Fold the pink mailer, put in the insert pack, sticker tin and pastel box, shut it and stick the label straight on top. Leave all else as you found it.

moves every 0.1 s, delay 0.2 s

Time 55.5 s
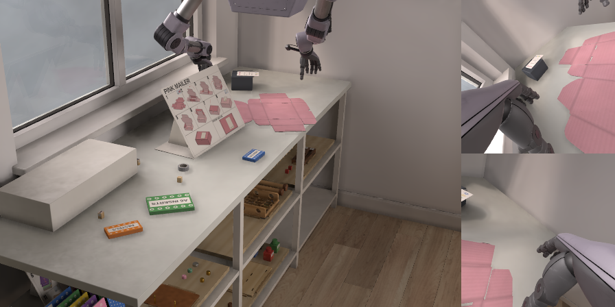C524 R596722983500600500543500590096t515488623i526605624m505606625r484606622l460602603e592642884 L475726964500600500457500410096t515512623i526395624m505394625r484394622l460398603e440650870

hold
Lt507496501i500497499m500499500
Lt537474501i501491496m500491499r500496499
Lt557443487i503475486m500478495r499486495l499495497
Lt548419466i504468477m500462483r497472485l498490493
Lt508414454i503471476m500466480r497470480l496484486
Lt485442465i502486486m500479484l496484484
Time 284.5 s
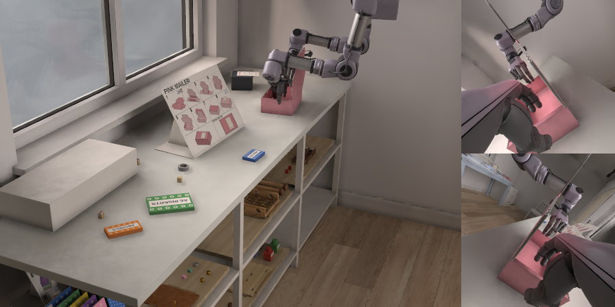C524 R580734991494597479471478407052t515513624i524580625m505580625r489540566l473538559e662685998 L563734935507597522471523407052t515487624i523420625m505419625r489460566l473463560e627684891

R500483500e500479500 L500484500e500479500
R499491500e499483500 L500491500e499483500
hold
hold
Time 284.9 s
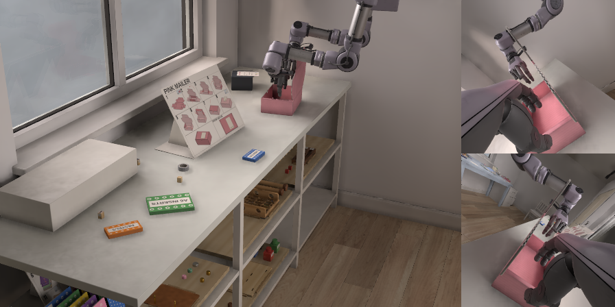C524 R580727991494597479471478407052t515513624i524580625m505580625r489540566l473538559e661677998 L563726935507597522471523407052t515487624i523420625m505419625r489460566l473463560e627676891

hold
hold
R495483501498501501500
R490466503496502502500t500499500i500501500m500501500
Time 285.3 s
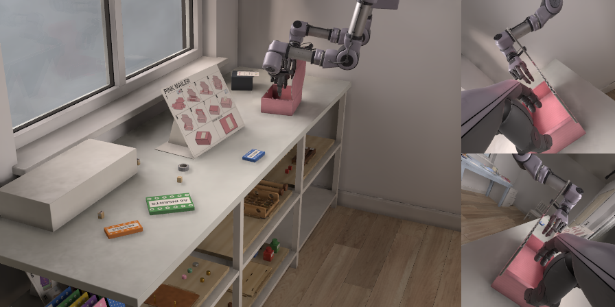C524 R580726991494597478471477407052t515513624i524580625m505580625r489540566l473538559e661676998 L563727935507597522471523407052t515487624i523420625m505419625r489460566l473462560e627676891

R487457504494502503500t500495500i500505500m500505500
R487458504494501502500t500499500i500501500m500501500
R487458503494501502500t500497500i500503500m500503500
R486458504494502502500i500501500m500501500
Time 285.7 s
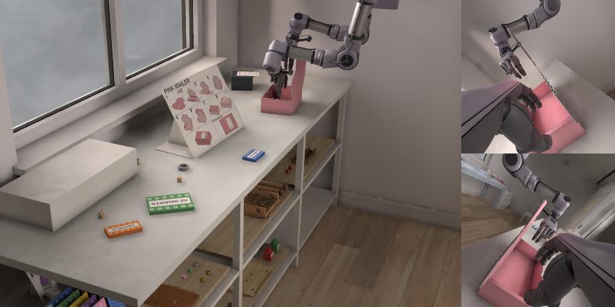C524 R575712992490596472470471409058t515510624i524583625m505583625r489540566l473538559e660675999 L563727935507597522471523407052t515487624i523420625m505419625r489460566l473463560e627676891

R488459503494502502500t500495500i500505500m500505500
R487458503494502502500t501499500i500501500m500501500 L500500500
R487458503494502502500t501497500i500504500m500503500
R487459504494502502500i500502500
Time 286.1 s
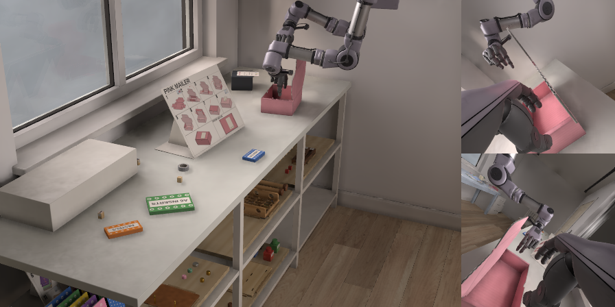C524 R570694993487593465468463413064t515507624i524586625m505586625r489540566l473538559e657673999 L563727935507597522471523407052t515487624i523420625m505419625r489460566l473462560e627676891

R487458504494502503500t500495500i500505500m500505500
R487459503494502503500t500498500i500501500m500501500
R487458503494502502500t500496500i500503500m500504500
R487458503494502502500t500498500m500502500
